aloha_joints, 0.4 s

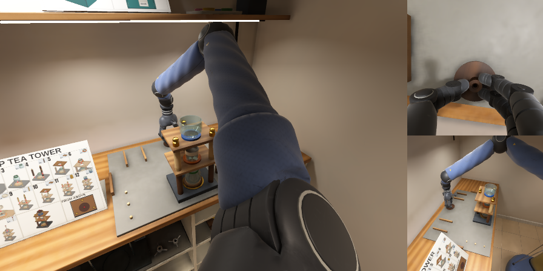R joints -53 127 8 72 -44 34 46, 732 -840 846, 1 0 -100, 47 88 0, 16, tips 0 -23 176, 15 16 177, -15 17 178. Torso joints 646. Base. Head -62 32. Camera 98 -89 1483, 40 -75 -54, -88 -47 0
[-0.931, 2.208, 0.136, 1.260, -0.775, 0.589, 0.799, 0.11, 0.000, -0.023, 0.176, 0.015, 0.016, 0.177, -0.015, 0.017, 0.178, 0.646, 0.000, 0.000, 0.000, -1.083, 0.557]

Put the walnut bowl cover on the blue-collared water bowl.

[-0.887, 2.204, 0.118, 1.283, -0.796, 0.587, 0.790, 0.00, 0.000, -0.009, 0.172, 0.015, 0.007, 0.175, -0.015, 0.007, 0.175, 0.646, 0.000, 0.000, 0.000, -1.080, 0.558]
